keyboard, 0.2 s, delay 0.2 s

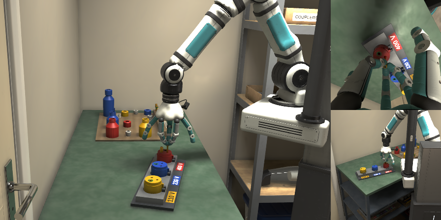R 31 469 1238, -1 100 -1, -6 -1 -100, 4, tips 0 -10 145, 89 -29 145, 5 7 145, -7 9 145, -89 -29 145. Base. Camera 581, 1 27 96, 100 -4 0

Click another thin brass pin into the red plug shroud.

> f13 z25
